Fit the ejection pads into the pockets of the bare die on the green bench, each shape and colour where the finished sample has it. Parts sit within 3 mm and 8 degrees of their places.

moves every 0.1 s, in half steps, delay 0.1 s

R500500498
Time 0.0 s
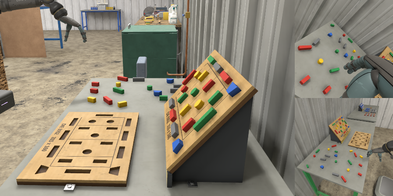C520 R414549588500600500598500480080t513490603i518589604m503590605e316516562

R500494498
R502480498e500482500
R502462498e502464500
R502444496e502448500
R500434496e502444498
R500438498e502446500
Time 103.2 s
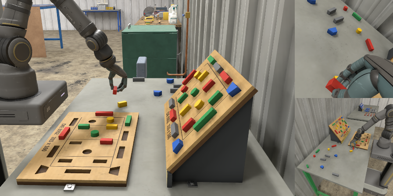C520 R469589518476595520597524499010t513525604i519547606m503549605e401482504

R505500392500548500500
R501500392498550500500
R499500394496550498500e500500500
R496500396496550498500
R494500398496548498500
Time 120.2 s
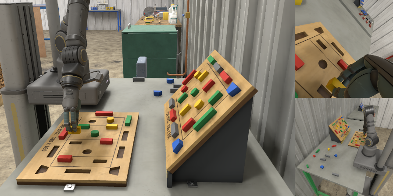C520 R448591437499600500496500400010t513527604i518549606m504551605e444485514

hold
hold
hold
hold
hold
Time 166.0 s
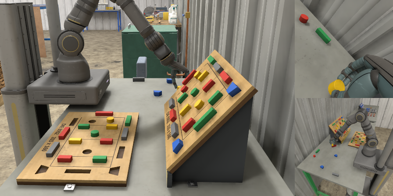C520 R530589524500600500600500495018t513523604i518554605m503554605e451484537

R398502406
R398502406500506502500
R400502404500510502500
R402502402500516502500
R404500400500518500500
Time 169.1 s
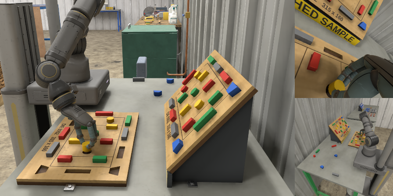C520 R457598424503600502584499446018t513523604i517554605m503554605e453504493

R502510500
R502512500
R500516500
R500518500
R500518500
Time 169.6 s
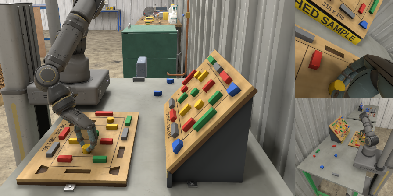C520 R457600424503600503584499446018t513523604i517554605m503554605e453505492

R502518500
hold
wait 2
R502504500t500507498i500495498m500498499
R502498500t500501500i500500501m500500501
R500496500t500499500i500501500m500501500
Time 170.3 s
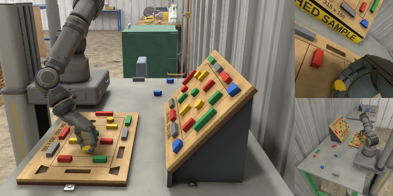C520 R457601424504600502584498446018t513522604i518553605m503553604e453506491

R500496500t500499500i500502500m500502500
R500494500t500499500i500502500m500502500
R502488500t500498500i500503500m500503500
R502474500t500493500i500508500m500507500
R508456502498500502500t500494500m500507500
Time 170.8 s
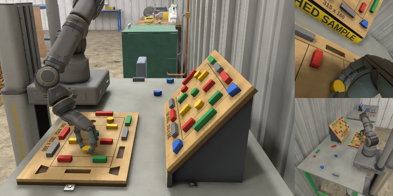C520 R457600424503600503584499446025t513519604i518557606m503557605e453505492

R528432503494500506500t500497500i500505500
R556418507488500510500m500503501
R590430516484500514500e526456577
R615454529482500514500e534466581
R625478553484498514500
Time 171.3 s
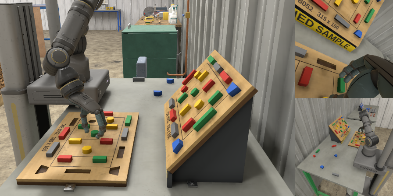C520 R467587425497600496584500446036t513515604i518564605m503564605e457496505

R620490577484500514500
R602496602486502514500
R583500618486506512500
R561500631488512512500
R545502637490518512500
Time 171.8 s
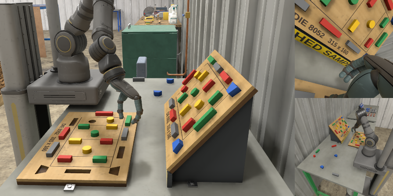C520 R489585443487598485583503445036t513515604i518564605m503564606e457488524

R533502637492522510500
R527502631494524508500
R523500631496524504500e528542675
R525496635498524502500e523574700
R529494639500518498500e495584692
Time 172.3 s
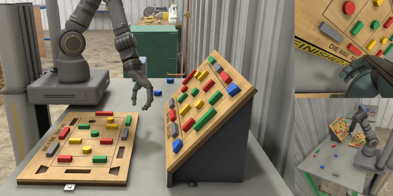C520 R495586468478596484574505433036t513515604i518564605m503564606e457489546

R533494641502512494500
R541496637504506492500
R551500633508502490500
R569502620510500488500
R589502608512500486500
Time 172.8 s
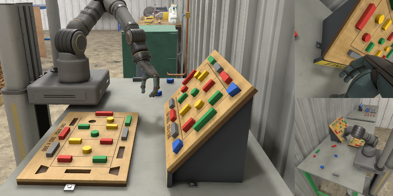C520 R504585500482597487568503427036t513515604i518564605m503564606e450507583

R608504583514500484500
R623508559514502482500e538536503
R625526535514502480500e560532485
R616546515514500480500e569528470
R586560504512500484500
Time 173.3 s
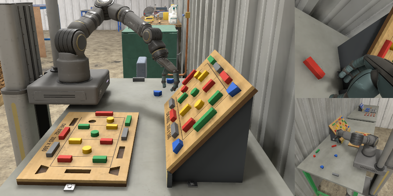C520 R527587515494600495568501427036t513515604i518564605m503564606e457515584

R552562497508500488500
R524546497
hold
hold
R500502496
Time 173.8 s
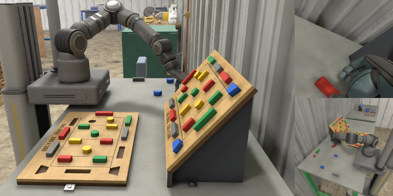C520 R536597516500600499568500427036t513515604i518564605m503564606e463517581

hold
hold
R500512496t500504500i500496500m500495500
R500524496502500502500t500505500i500494500
R500532496t500505500m500494500
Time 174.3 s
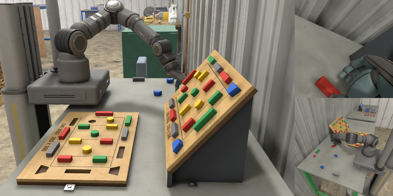C520 R536598515500600499568499427032t513517604i518562606m503561606e464518580

R500530498t500504500i500494500m500494500
R500524498t500504500i500494500m500494500
Ri500494500m500494500
R500508500t500504500i500494500m500494500
Rt500504500i500494500m500494500
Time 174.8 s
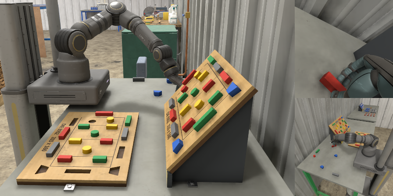C520 R536603515499600500568501427017t513523604i518553606m503552606e466519579

Rt500504500i500494499m500494499
R500496498t500502499i500497499m501498499
R500482498t501509497i500494497m501497498
R498460498500498500500t501515495i499492496m501496497
R486430496502494504500t501517495i499491497e474466505
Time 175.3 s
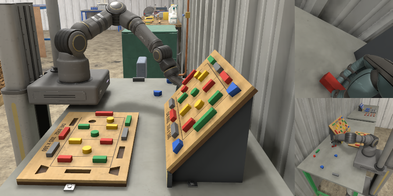C520 R536602515500600500568500427012t513524604i518548605m504549605e465517579

R470408493504488508500i499491497m500495498e462448499
R438412483504482512500
R409430472504476512500i500490496
R389458455502474512500t502514495
R384480437502472512500
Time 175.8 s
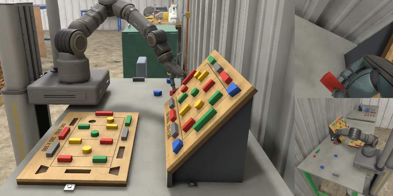C520 R528587513495600502574505433010t513526604i518549605m504549605e458506577

R394496417502474512500e470412399
R410500400502474512500e485426384
R429502384500474508500e501448378
R447500373500474506500e515468382
R463500365500474504500e533492393
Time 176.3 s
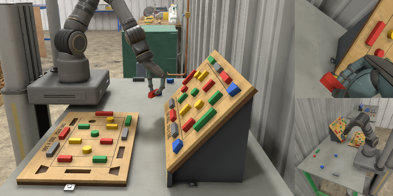C520 R506585496487599502585512449010t513526604i519548605m504549605e451488556

R475498361498474502500e550512405
R483498358498476500500e560528409
R487498358500476496500e562540406
R487500358500476494500e558548401
R483500358500478492500
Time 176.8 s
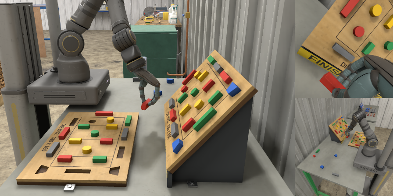C520 R500584465486599499594513467010t513526604i519548605m504549605e463492531

R475500361500478490500
R465502363502478490500
R449506369502478488500
R433514378504480488500
R424534400504480486500e475564389
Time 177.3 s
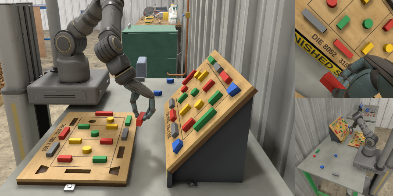C520 R494585436493600498598507484010t513526604i519548605m504549605e466504506

R424552424504482488500
R445562455502486490500
R467558477500490494500
R488538492
R496520498
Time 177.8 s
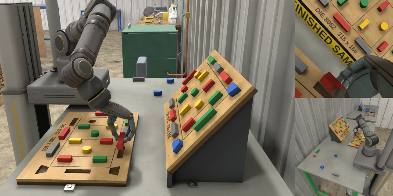C520 R482596423500600500600500495010t513526604i519548605m504549605e462514491

hold
R500500500500500500500
hold
hold
R502504500500502498500
R502510500
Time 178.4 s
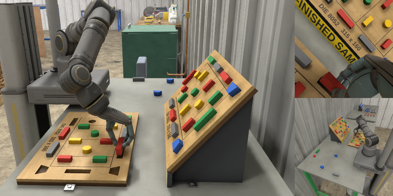C520 R482597423500600500600499495010t513526604i519548605m504549605e462515491

R502516500498502498500
R502516500
R500518500t503515495
R500518500
R500518500
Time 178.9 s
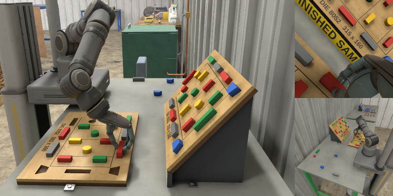C520 R482600423501600499600498495010t513526604i519548605m504549605e462516490

R502518502
R502516502
hold
hold
R500502500t501511497i499493498m500496499
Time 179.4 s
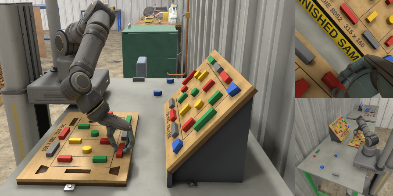C520 R482602423502600498600498494010t514526604i519548605m504549605e462517490

R502498500t500504499i499498499m500499499
R502496500t500499500i500501500m500501500
R502496500t500499500m500501500
R502494500t500499500i501501500m500502500
R500490500t500498500i500502500m500502500
R500476504t500495500i500507500m500507500
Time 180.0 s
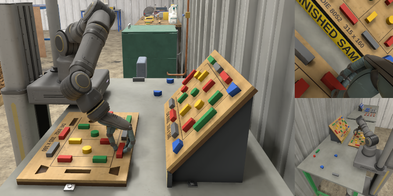C520 R482601423501600499600499495014t514523604i519550605m504550605e462517490

R500462512t500488500i500513500m500513500
R503452542500496500500t499486500i499516500m500516500e507456538
R504450576500494500500t499491500e509438560
R509462608502490500500t500497500e508428576
R511478628502490500500e502426584
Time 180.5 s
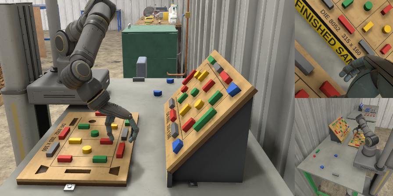C520 R482593430502600498600498497045t513510604i518567605m503568605e463506499

R515490638502488500500e496432584
R517498640502488502500
R523500639502488502500
R527500639500488502500
R531500637500488500500
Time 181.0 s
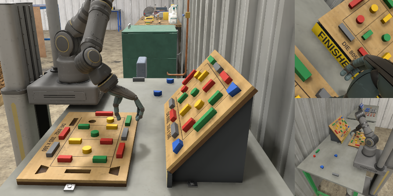C520 R486591459501600499600499504045t513510604i518568605m503569605e460493516

R533500637502488500500
R537500633502488500500e455460561
R543500633502488502500
R549500631502488502500
R553500629502488502500
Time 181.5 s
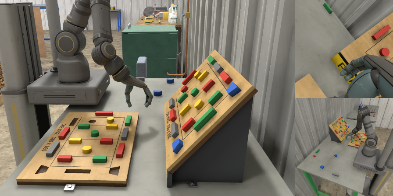C520 R494591487501600499599499513045t513510604i518568605m503569605e450484529

R557500627500488500500
R561500625500488500500
R565500622500488500500
R569500620502488500500
R575500618502488500500
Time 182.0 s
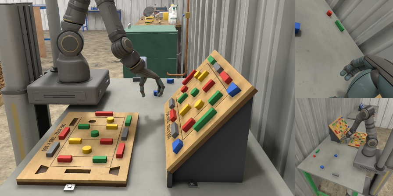C520 R507591514501600499598500521045t513510604i518568605m503569605e445482536

R579500614502488500500
R583498612500490500500
R585498610500490500500
R591498606500488500500
R595500604502488500500
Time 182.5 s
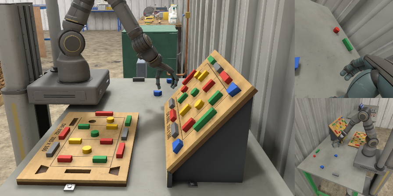C520 R524591538500600499596500529045t513510604i518568605m503569605e452485543

R598500600502488498500e549540549
R600500596500490498500e551546553
R602498594500488498500e551552557
R606498589500488500500
R610498585500488500500
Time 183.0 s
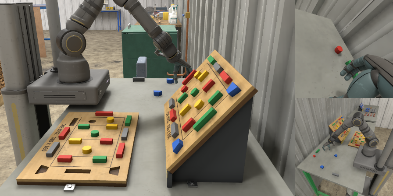C520 R545591559500600499593500537045t513510604i518568605m503569605e463495555

R612502581500490500500
R610508575500490498500
R602516568502490498500
R577528548502492498500
R549534529500494500500
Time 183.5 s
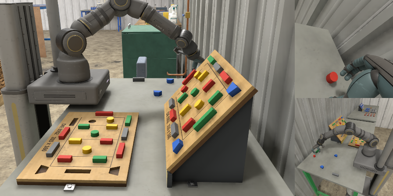C520 R567593576500600500590500544045t513510604i518568605m503569605e475514562

R524526511
hold
hold
hold
R500500498
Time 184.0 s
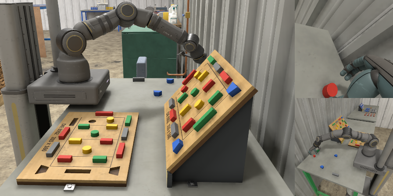C520 R572597578500600499589501546045t513510604i518568605m503569605e478519562

hold
hold
hold
R500498496
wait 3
R500512498502500500500t500504500i500497500m500497500
R500526498t500506500i500495500m500495500
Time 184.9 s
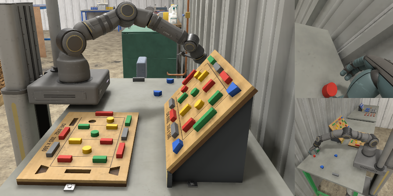C520 R572597578500600499589500546045t513510604i518568605m503569605e478519562

R500532498i500495500m500495500
R500530498502500500500t499504500i500495500m500495500
R500520500t499504500i500495500m500495500
R500514498i500495500m500495500
Rt500503500i500495500m500495500
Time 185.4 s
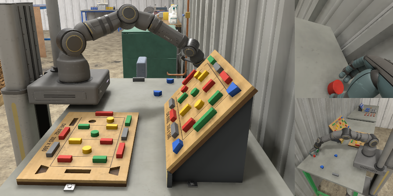C520 R572603578500600501589500546031t512517604i518560605m504561605e480522561

Rt500504500i500495500m500495500
Ri500495500m500495500
R500496500t500504500i500495500m500495500
R500480498t500499500i500499500m500495500
R496460496t500501500i500498500m500499500e486478508
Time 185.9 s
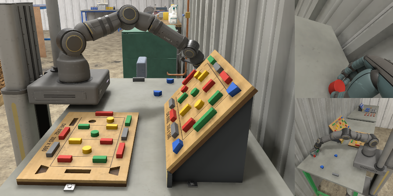C520 R572604578500600501589500546022t512520604i518555606m504554606e480522561

R482436482t501508499i500495499m500499499
R461422465500498500500t501515496i500491497m500497498
R437432444500496500500t502518495i499490496m500495498
R414452426500494500500i499490496m500495498
R400476414500492500500i499488497m500494498
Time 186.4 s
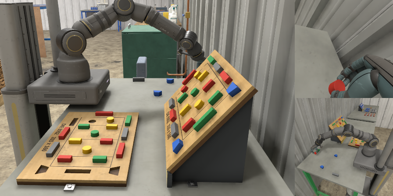C520 R565591572500600501588499547018t513523604i518553605m503553605e472506559

R392490411i500488497
R392498407500492502500e449432447
R392500407e449442451
R392500407500492502500e449450453
R392500409
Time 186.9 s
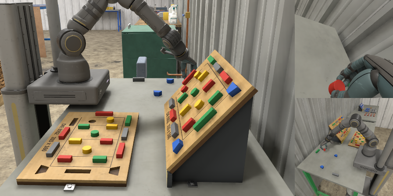C520 R543589553501600501586499551017t513522604i519553606m503553605e461491547

R392500407498492502500
R394502407498494502500
R394502407500492502500
R394502409500494500500
R392500407500494500500
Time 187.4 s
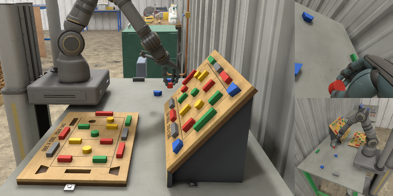C520 R523589536501600500583499555017t513522604i519553606m503553605e453485540

R392500407500494502500
R392500407500494502500
R394502409500492502500
R394502409
R394500407498494502500
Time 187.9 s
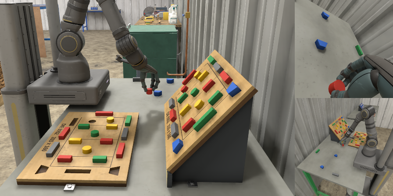C520 R498589515501600501580499559017t513522604i519552606m503553605e443481531

R394500407498494502500
R394500407498492502500
R394502407500492502500e523512469
R392502407500494502500e533518463
R392502407500494502500
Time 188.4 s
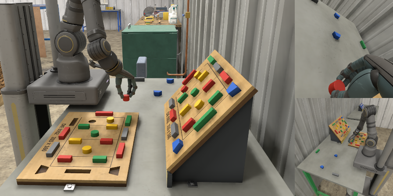C520 R476589497501600500577499563017t513522604i519552606m503553605e444482524

R394506407500494502500
R400516412500494502500
R408530420498494502500
R433540444
R459544467500496502500
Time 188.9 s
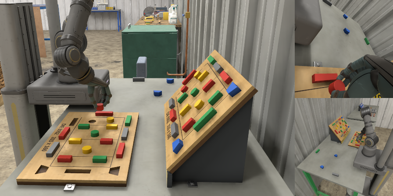C520 R454592478501600500575499567017t513522604i519552606m503553605e452491510

R484532484
R496518494
hold
hold
hold
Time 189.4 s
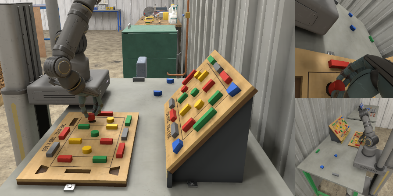C520 R451597475500600500574500568017t513522604i519552606m503553605e454494505

hold
hold
hold
R502498500
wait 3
R504504502504500502500
R504506504506500504500
R504508504506500504500
R502510502
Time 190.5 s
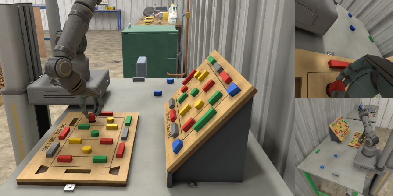C520 R451598476499600503574499568017t513522604i519552606m503553605e455495505

R502512500
R502512500
R502514500t501516495i498488495m501495498
R500518500
R500518500
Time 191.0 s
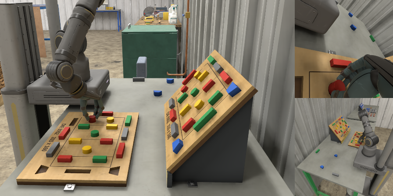C520 R451600476498600503574499567017t513522604i518552605m504552605e455496504

R502516500
R502512500
Ri500489497m500496499
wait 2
R502502500t501508498i499495498m500498499
R502498500t500499500i499500500m500499500
Ri500501500m500501500
